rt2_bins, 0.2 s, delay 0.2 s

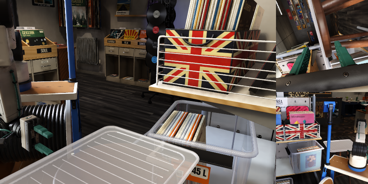R 624 175 349, 73 68 -10, -7 -7 -99, 56. Camera 1333 302 726, -93 22 -28, 22 97 2

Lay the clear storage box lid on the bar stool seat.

0 128 128 128 128 129 128 126
